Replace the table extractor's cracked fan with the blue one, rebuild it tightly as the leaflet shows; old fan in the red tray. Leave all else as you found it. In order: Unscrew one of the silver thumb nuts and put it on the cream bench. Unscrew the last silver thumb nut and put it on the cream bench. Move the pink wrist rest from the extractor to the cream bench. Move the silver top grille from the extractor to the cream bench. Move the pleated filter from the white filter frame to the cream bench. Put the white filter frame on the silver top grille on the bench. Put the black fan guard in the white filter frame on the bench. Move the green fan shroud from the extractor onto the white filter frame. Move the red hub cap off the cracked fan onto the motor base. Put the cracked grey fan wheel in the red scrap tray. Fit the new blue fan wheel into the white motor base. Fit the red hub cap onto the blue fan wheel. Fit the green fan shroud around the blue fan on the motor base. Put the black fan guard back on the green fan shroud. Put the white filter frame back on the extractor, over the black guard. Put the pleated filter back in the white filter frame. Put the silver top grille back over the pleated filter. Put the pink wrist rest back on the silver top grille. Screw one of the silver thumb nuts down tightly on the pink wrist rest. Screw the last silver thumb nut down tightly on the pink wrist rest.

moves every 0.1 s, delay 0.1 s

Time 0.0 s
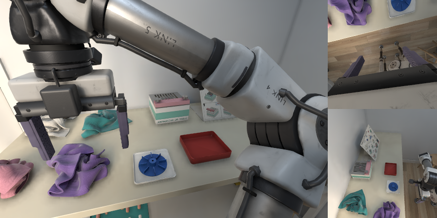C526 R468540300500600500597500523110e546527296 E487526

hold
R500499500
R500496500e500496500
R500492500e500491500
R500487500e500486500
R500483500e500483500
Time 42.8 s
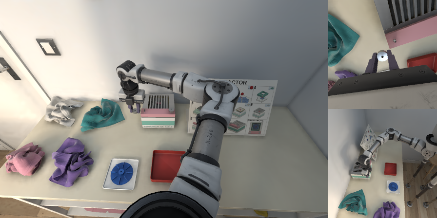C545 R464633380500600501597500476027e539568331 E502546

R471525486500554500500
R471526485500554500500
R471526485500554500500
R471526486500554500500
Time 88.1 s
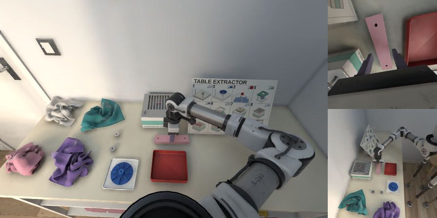C545 R511653360495600501499501400054e577584298 E502546

R490459511500500514500
R484468519500500514500
R479477527500500514500
R473484535500500515500
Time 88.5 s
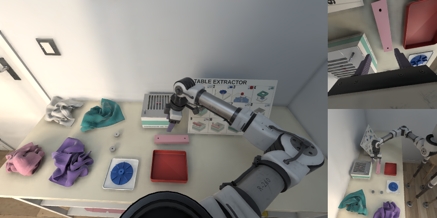C545 R506637366475597501498501400070e579583295 E502546

R470489539500500516500
R469494539500500516500
R472498536500500514500
R481504526
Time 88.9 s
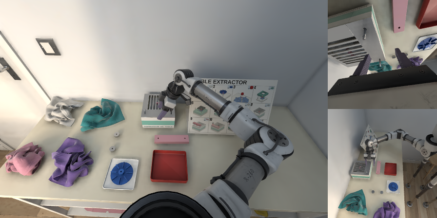C545 R494633381455589501499500400070e572588305 E502546

R489509515501501503500
R495507506
R499503502
R500500500500500500500
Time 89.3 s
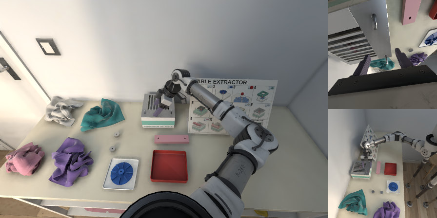C545 R490635387450587502498501400070e567592310 E502546

hold
R500501500
R501507500
R502512500
R502514500
R501511500
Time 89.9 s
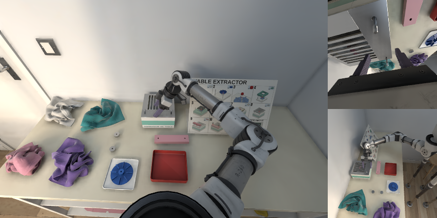C545 R490638387450587501498500400070e567593309 E502546

R500507500
hold
hold
R500500500500500499474
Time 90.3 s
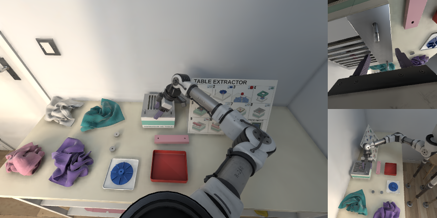C545 R491641387450587501498501400070e566595309 E502546

hold
R500500499500500500500
hold
hold
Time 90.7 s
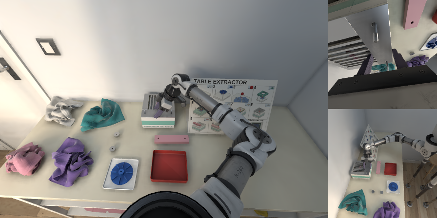C545 R491641387451587501498500400054e566594309 E502546

R500500501
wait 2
R500489500
R500478500
R500468501
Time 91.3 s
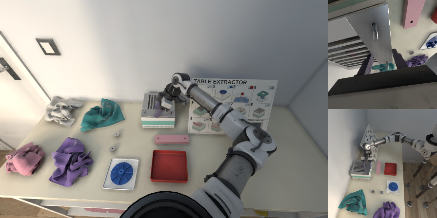C545 R491639387451587501498500400054e566594309 E502546

R500465500501501500500
R502463496499508498500
R503461489498515495500
R505464478498519494500e517474483
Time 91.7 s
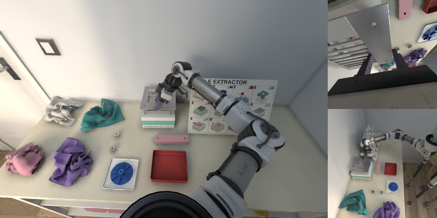C545 R491625386452588503491499400054e568587309 E502546

R507470467498520495500
R512480458498522495500
R516490454498523495500
R522499453499525496500
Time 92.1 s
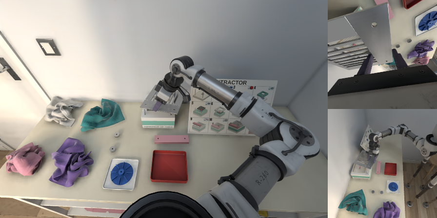C545 R494614372462592514461498408054e576577300 E502546

R527506455499527497500
R533512459500528497500
R538515464501529498500
R542517470502529499500
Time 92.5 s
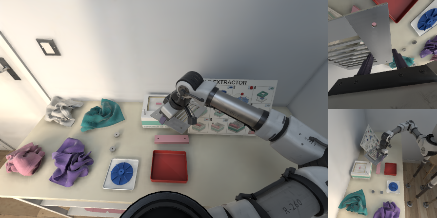C545 R506618354474593526429501429054e586572280 E502546

R546519477503528500500
R548521484504527500500
R548523489505526501500
R547526494505525501500e501523453
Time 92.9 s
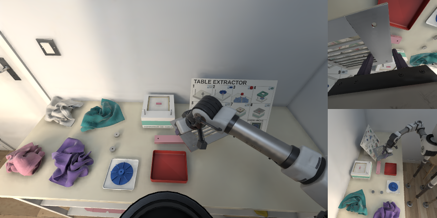C545 R525626345487591539407503463054e591574256 E502546

R546529497506524502500
R540534500506522503500
R533539502505519503500
R520545502503511501500
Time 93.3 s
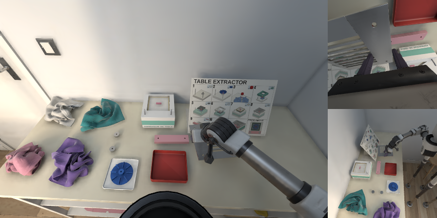C545 R543639344498587549400500494054e590585239 E502546

R510548502
R502547501500501499500
R500542500
R499530499500500500500
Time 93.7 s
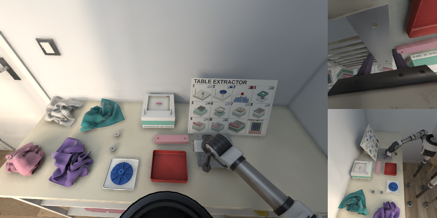C545 R547660345501586550400500502054e587600235 E502546

R500518500500500500514
R500508500
hold
hold
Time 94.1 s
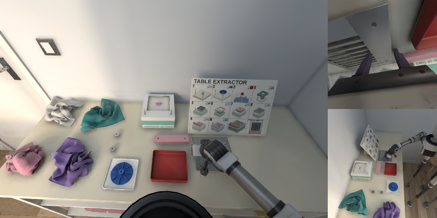C545 R547665344501586550400500502068e586603235 E502546

hold
hold
R500492500
R500483501500498499500
R495473505498493496500
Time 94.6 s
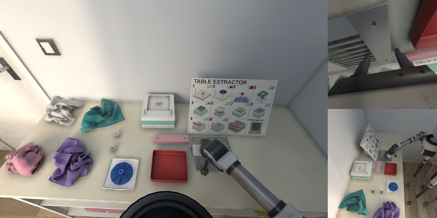C545 R547663344501586550400500501068e586602235 E502546

R490469511495486492500
R484466519492481490500
R480466526491478489460
R476466530491477489460
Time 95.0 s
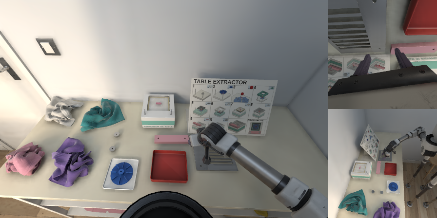C545 R541648352501591542404512476068e591585253 E502546

R474468531491476490460
R473469532491475491500
R473471534492475492468
R472475536492475493500
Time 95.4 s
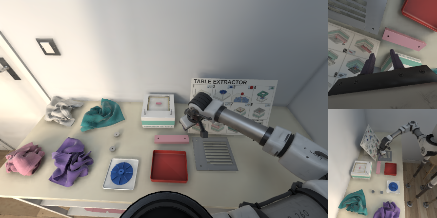C545 R531636364501595532417518447035e588574272 E502546

R470479537492475493500
R469484538492475494500
R468489540492475494500
R468496541492475495500
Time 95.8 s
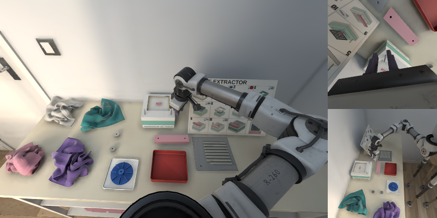C545 R519628379500598520442516420025e578566295 E502546

R467502541492474496500
R467507540491474497500
R468511539492475498500
R469516538493477499500
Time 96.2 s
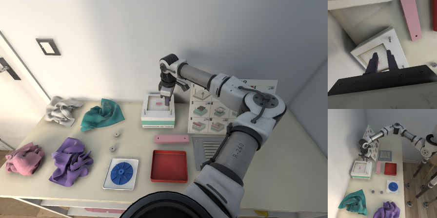C545 R505629396500600507476507403025e561566317 E502546

R473520535494480499500
R480521525497488499500
R489519515
R497512506
